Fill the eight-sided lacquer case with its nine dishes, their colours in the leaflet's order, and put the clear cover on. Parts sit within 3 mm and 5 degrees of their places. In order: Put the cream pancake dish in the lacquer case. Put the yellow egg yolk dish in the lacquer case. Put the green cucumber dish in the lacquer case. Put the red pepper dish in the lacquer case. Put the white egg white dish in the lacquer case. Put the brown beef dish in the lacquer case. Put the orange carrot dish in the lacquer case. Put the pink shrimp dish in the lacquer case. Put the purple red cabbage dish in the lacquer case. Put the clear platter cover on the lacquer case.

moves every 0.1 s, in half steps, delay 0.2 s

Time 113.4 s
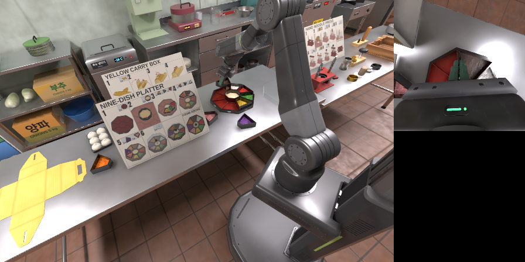C546 R527651489474594522563500578002e558539404

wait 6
R498498496
hold
hold
R500498496
hold
hold
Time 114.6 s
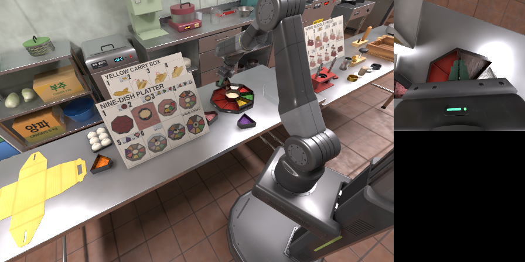C546 R526651489474594522563500578002e558539404

R500502500
R500506500
R499508498
R501508497
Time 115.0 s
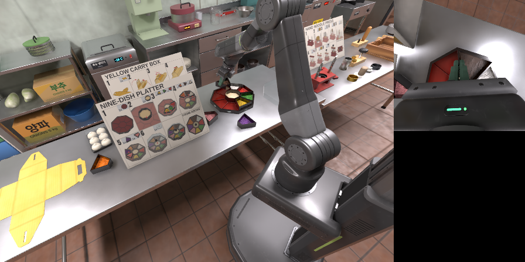C546 R526652489474594522563500578002e557539404

R501510497
R501510497
R499510498
R499508498
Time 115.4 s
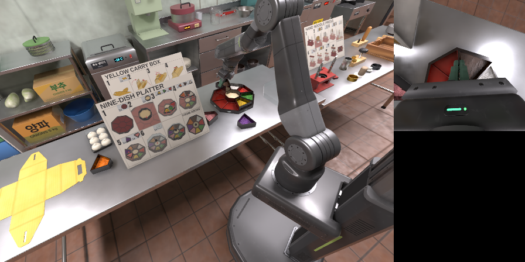C546 R526654489474594522563500578002e557540405

R501508497
R501510497
R501510497
R501508497
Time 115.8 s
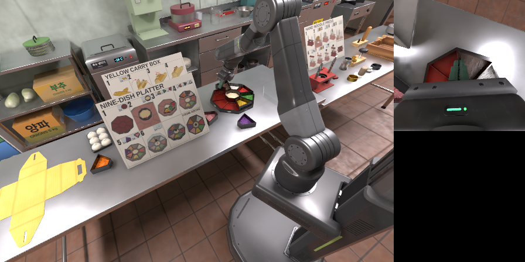C546 R526656489474594522563500578002e556541407

R501508497
R499510498
R499510498
R501508497
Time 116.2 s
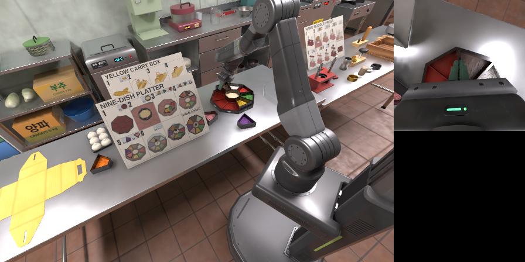C546 R526659489474594522563500578002e556542408

R501508497
R501508497
hold
R501502497
